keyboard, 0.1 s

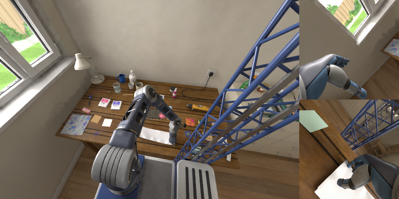R 188 932 342, 3 98 17, -15 17 -97, 26, tips 13 13 105, 13 66 105, 5 37 63, -8 34 55. L -537 368 116, 0 100 0, 99 0 -17, 81, tips 13 10 103, 18 -89 104, 3 -89 105, -11 -90 102. Camera 964, 0 77 64, 100 0 0

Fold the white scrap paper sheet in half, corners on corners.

R> a6 f1 w1
